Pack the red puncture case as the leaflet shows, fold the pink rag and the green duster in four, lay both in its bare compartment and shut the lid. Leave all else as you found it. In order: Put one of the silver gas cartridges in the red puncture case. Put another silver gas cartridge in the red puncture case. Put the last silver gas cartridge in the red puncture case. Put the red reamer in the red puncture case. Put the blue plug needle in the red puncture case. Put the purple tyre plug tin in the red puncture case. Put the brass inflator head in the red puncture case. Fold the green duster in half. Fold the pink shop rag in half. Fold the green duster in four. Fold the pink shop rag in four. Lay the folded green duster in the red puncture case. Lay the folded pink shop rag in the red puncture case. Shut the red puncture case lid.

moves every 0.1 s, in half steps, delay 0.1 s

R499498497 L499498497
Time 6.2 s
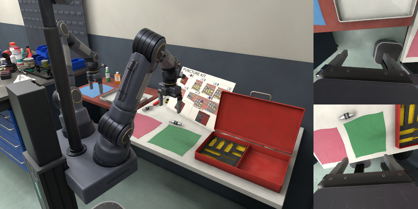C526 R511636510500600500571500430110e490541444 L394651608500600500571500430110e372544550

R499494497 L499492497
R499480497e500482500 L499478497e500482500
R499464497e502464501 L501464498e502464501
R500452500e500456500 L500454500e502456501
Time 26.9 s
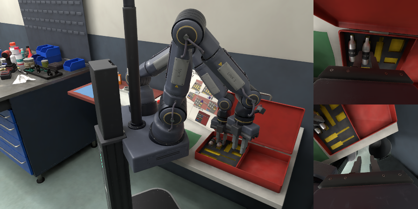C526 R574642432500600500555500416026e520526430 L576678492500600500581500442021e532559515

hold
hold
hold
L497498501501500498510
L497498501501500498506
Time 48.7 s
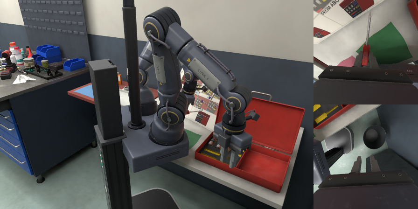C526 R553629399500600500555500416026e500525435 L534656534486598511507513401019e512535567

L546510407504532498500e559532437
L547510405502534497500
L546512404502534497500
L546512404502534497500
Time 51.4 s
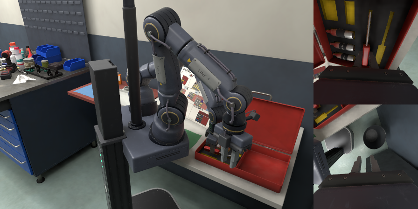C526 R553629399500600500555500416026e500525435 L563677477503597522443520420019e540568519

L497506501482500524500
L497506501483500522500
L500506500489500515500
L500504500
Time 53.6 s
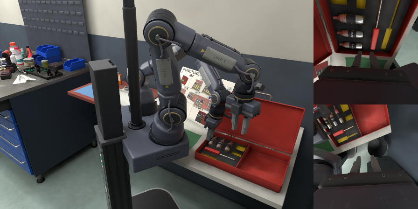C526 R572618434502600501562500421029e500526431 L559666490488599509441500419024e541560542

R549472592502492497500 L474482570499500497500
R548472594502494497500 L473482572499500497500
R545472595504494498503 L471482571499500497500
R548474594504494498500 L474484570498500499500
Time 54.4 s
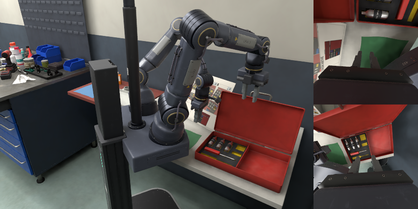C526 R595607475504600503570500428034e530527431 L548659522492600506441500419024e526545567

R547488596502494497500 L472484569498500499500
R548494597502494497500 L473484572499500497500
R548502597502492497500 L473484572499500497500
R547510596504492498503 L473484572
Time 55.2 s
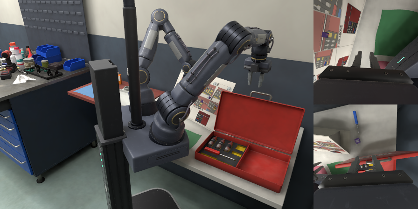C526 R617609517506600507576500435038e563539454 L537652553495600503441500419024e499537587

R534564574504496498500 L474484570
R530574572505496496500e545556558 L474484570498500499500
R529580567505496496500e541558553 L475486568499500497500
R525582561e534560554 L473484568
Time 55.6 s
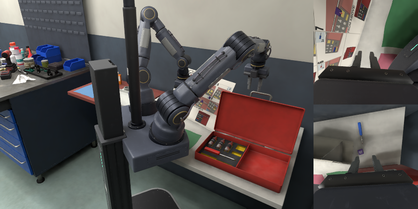C526 R625624535507599509579500438038e574551468 L531649569496600502441499419024e484533589

R523586557504496498500 L472484569499500497500
R520590553505496496500 L474484570
R519594548 L474484570
R517596542502498497500 L474486570498500499500
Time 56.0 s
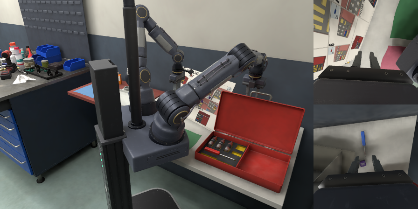C526 R630643548508599512580500440038e580564480 L526646585499600501441500419024e472531587

R516600537504498498500 L475486568
R513596530 L476486562501500498500
R510582519 L479488548501500498500
R506560513 L486490533
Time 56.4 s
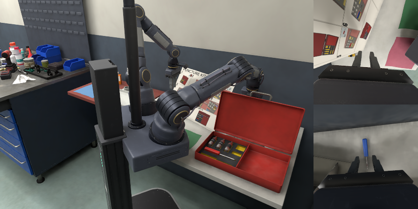C526 R634667558509599513581500441038e584583492 L520643601500600500442500419024e465530584

R504532505501500498500 L493494517
L496498502500500500500
hold
R498498496 L499498497
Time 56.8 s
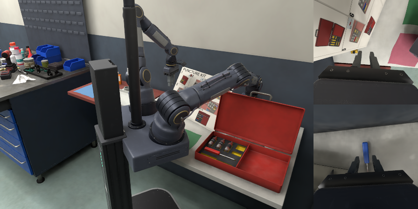C526 R635674559510599514581500441038e584587493 L519642605500600500441500419024e465530584

hold
R499502497
R500514500501498498500
R500530500
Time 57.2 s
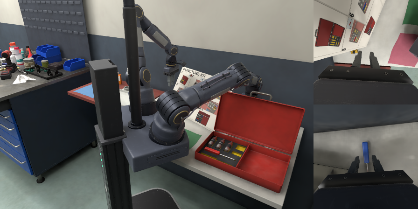C526 R635674559510599514581500441038e584587493 L519642605500600500441500419024e465530584

R502534501
R503530502
R500518500
R498504499
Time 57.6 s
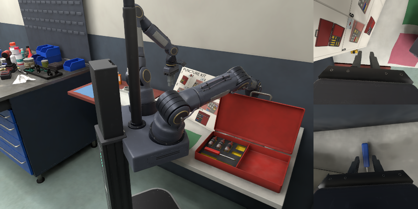C526 R635681560510598514581500442038e585592495 L519642605500600500441500419024e465530584

hold
R498498499500500500461
hold
hold
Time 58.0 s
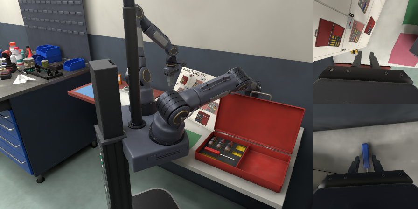C526 R635682560511598514581500442038e585592495 L519642605500600500441500419024e465530584

hold
hold
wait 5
R500498496
hold
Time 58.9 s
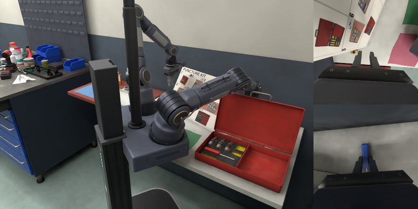C526 R635682560510598514581500442018e585592495 L519642605500600500441500419024e465530584

hold
hold
R496472495
R492444491
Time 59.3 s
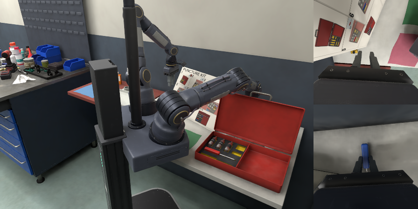C526 R635682560510598514581500442018e585592495 L519642605500600500441500419024e465530584

R489416487502496501500e501446473
R487402483501492503500e498442467
R487396483499488502500e494442471
R482396483501484503500
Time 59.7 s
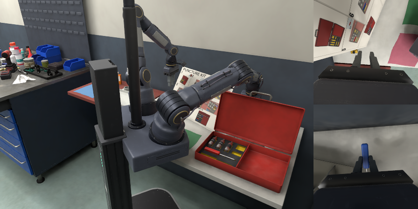C526 R634665558510598515583500444018e584581489 L519642605500600500441500419024e465530584

R480400482501480503500
R480398479500476504500
R476398477500474504500
R474400476500472504500
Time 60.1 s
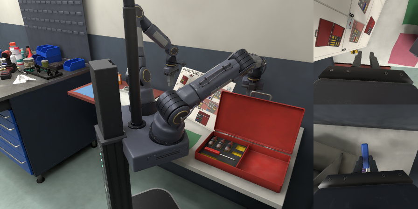C526 R630643554505599516590502457018e582568482 L519642605500600500441500419024e465530584

R471402470500468504500
R465406464500466504500
R459412456500464504500
R452420447500462504500
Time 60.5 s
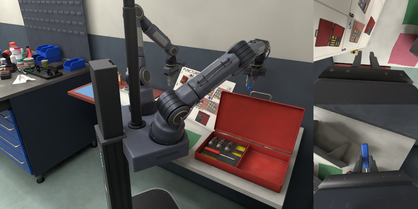C526 R624621548499599516598505480018e578558475 L519642605500600500441500419024e465530584

R443432438498460503500
R438448430497460505500e479466435
R433468423497460505500
R430486416497460505500
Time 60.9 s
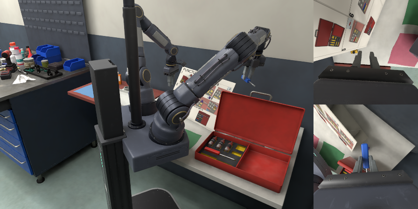C526 R612607535491599514599507509018e573549462 L519642605500600500441500419024e465530584

R431506419497464505500
R431522419497468505500
R434534421498472503500
R437542425498474503500
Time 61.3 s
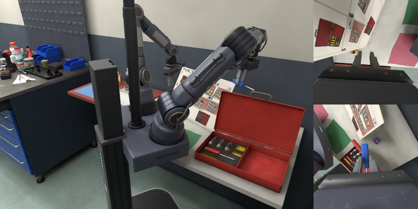C526 R597607517485598509593511536018e565541446 L519642605500600500441500419024e465530584

R440550427496476502500
R444556429496476502500
R445558432496478502500
R443562431496478502500
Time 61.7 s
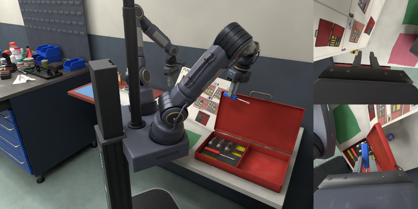C526 R582620500482598503582514555018e554536434 L519642605500600500441500419024e465530584

R444564433496480502500
R447566435496480502500
R451566437496480502500
R451570437497482501500
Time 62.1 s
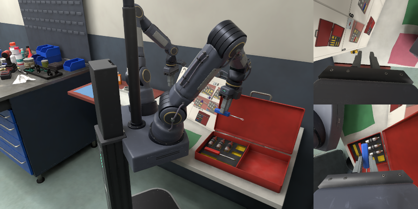C526 R572632487480598498574516565018e549535430 L519642605500600500441500419024e465530584

R451574440497482501500e507510483
R456576445496482502500
R461582452496486502500
R468584459497488501500
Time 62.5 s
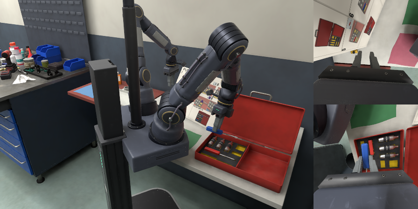C526 R562649474479598493564519575018e551537427 L519642605500600500441500419024e465530585

R478574474498492499500
R487556486498496499500
R494530494
hold
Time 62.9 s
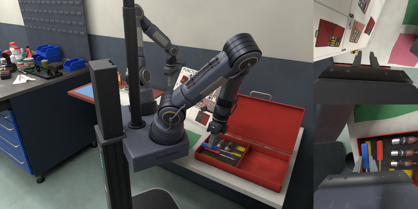C526 R557665468479597490559521578018e563545428 L519642605500600500441500419024e465530585

hold
hold
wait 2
R500500500
hold
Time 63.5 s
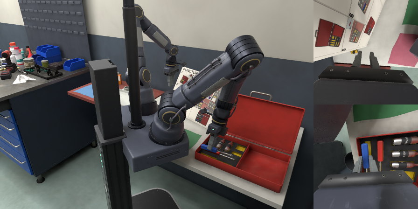C526 R557667468479597490559521578018e564546428 L519642605500600500441500419024e465530584

hold
hold
R497520501
R496542502500498500500
R499546502
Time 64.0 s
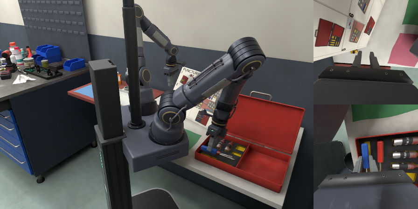C526 R556670468479597490559521578018e566548429 L519642605500600500441500419024e465530585

R499536502
R496520502
R496506507501500498500
R497502505512500495500
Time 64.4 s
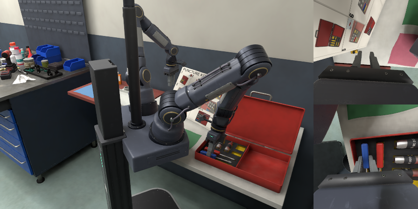C526 R556677469479597489558521579018e574554433 L519642605500600500441500419024e465530584

R498504503525500493500
R497506501530500492500
R497506501527500493500
R498504499517500494500
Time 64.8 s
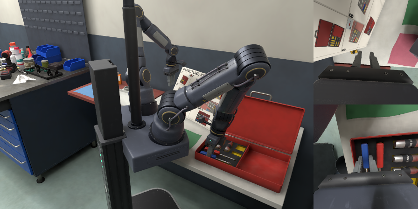C526 R556678469484599505558505581018e570553427 L519642605500600500441500419024e465530584

R498504499
R498502499
hold
hold
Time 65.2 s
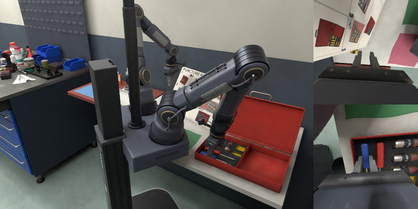C526 R556679469486599510558500581018e569553424 L519642605500600500441500419024e465530585

R498500499500500500510
R498500499500500500505
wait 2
R498490499 L506494490500504500500
R498474499 L523486472500512500500
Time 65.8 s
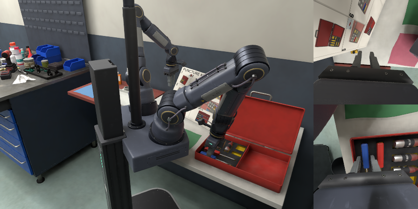C526 R556678469486598510558500581023e568552424 L519642605500600500441500419024e465530584

R499462497 L543478453500522500506
R501456494500502500500 L557472436500528500500
R507452483499508497500 L566466429500532500514
R515450465496516495500 L568466426500534500500
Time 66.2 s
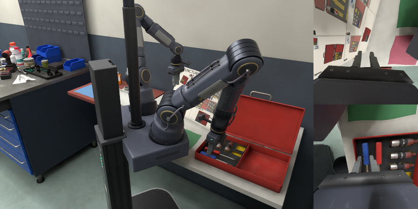C526 R557671468486599510559500581023e561546422 L528637595500600500430500429024e468530585

R522450450494522494500 L569466424498534499524
R525452443494524494500 L567468427498534499500e545514521
R527452440494526494500 L568468428500536500511e554518522
R530454439494528494500 L569468427500536500500
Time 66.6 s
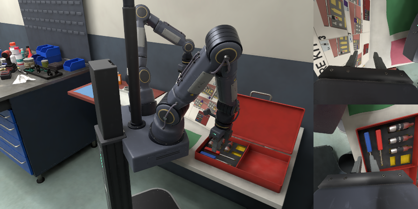C526 R561661458492599508570500571023e542536420 L543630579499600500414499449048e476532588

R529456441494526494500 L569470427499534497511
R527456440494526494500 L571474428499534497500
R526456439493526496500 L571478432500534500511
R527456437493526496500 L575480432500536500500
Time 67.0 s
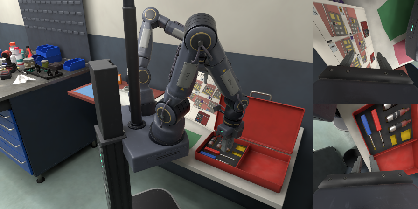C526 R568651445497600505583500556023e527528426 L559624563500600500403500474070e491536590

R524462447495524497500 L577488433498534499509
R516472461497518498500 L580496437498530499500
R508484477497510498500 L584504442501528498507
R503492490 L587512444501526498500
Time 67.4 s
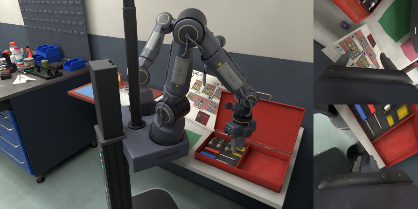C526 R573643434500600501592500540023e521526431 L576621549499600500400499499090e511543587

L587522448501524498505
L586530455499522497500
L586542459498520499504
L579552467500518500500
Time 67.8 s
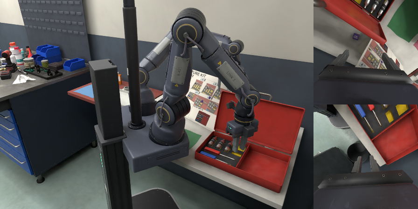C526 R574642432500600500592500539023e520526432 L599627535499600500402499520106e535558574

L569566472499518497500
L558578480499518497500
L543590490499516497504e540570479
L523598499499514497500e528562495
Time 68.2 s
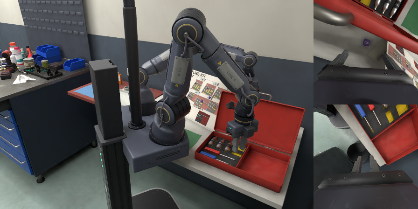C526 R574642432500600500592500539023e520526432 L612640530499600500405499532106e544569566

L510604506501512498500e520558502
L501602507501508498500
L496592507498506499500
L494574506
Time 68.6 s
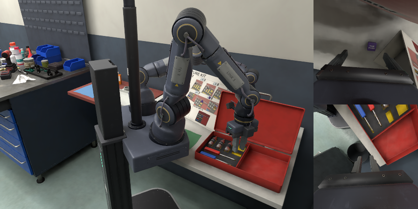C526 R574642432500600500592500539023e520525432 L616663530499600500409499540110e549583565

L496546502
hold
hold
hold
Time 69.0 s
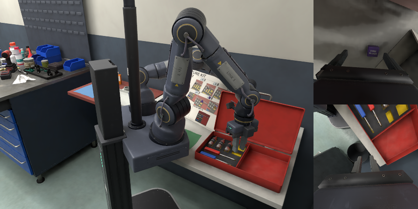C526 R574642432500600500592500539023e520525432 L615674530499600500409500542110e551588565

hold
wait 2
R495498501 L497500501
hold
R496498502
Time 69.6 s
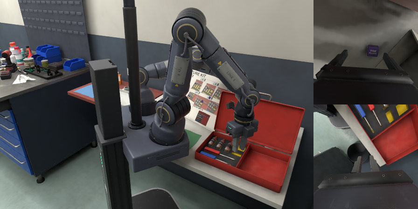C526 R574642432500600500592500539023e520525432 L615674530500600500409500542110e551588565

hold
hold
L500514500501502498500
L502528501501504498500
L500532500
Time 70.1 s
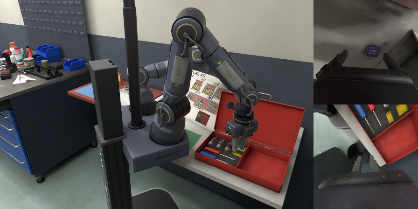C526 R574642433500600500592500539023e520525432 L615675530500600500409500542110e551589565

L498528499500502500500
L497516501
L499504502
hold
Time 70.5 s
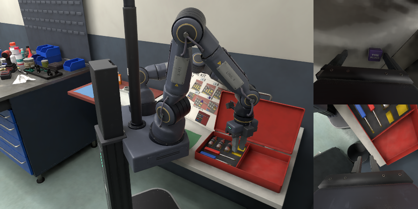C526 R574642433500600500592500539023e520525432 L616681530500600500410500544110e552593564

L497498501500500500460
L497498501500500500460
L497498501500500500460
L497498501500500500460
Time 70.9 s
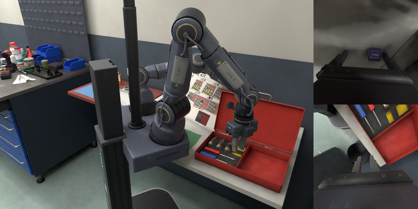C526 R574642433500600500592500539023e520525432 L616681530500600500410500544102e552593564

L497498501500500500460
L497500501500500500460
L497500501500500500460
L497498501501500498460
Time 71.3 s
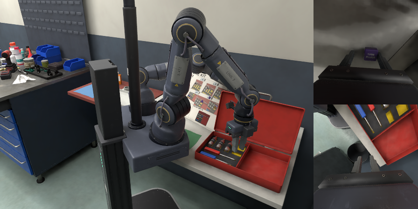C526 R574642433500600500592500539023e520525432 L616682530500600500410499544066e552593564

L497498501501500498460
L497498501498500499460
hold
L499498502500500500500
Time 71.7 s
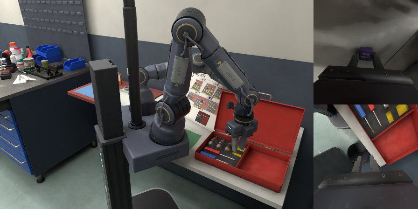C526 R574642433500600500592500539023e520525432 L616682530500600500410500544039e552593564

hold
hold
hold
L497470501
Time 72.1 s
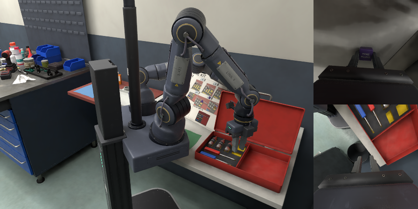C526 R574642433500600500592500539023e520525432 L616682530500600500410500544039e552593564

L497440501500498500500
L497414501500492500500
L497398501499484502500e488454505
L496392502499476502500
